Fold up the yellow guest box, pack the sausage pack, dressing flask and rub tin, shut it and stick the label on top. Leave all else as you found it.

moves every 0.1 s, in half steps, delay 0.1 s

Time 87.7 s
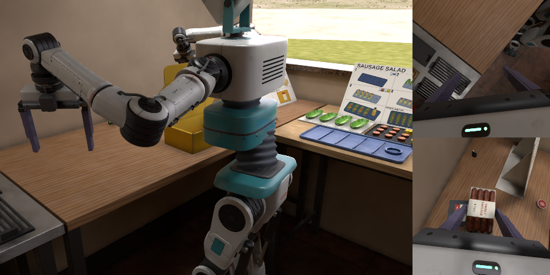C521 R487591698527584548587500451085e544531670 L406590465498598518600500509128e468556422

hold
hold
R500498500
hold
B496500498
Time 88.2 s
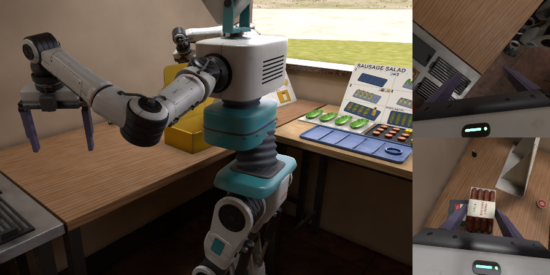C521 R486590698527584548587500451085e544531670 L406590465498598518600500509128e468556422

B486500494
B472500488
B458501482
B448501478
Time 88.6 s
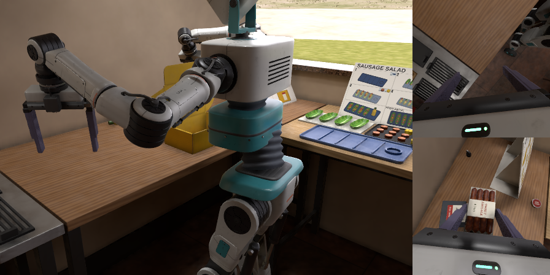C521 R497591695528584547586500448085e551531666 L411590464499598518600500506128e471556420

R504496498 B442501475
L500500500 B441501474
B443502475
B449501478
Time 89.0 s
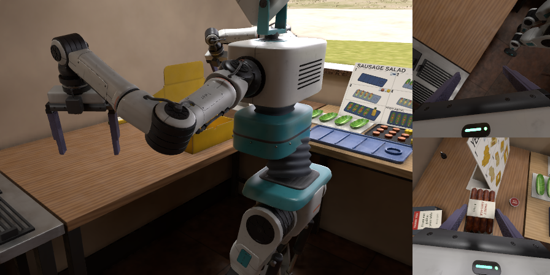C521 R534590681531584544581501441085e588531647 L429590459500598518600500498128e485556409

B458501482
R496502502 B471501487
R496502502 B485500493
R496502502498500498500
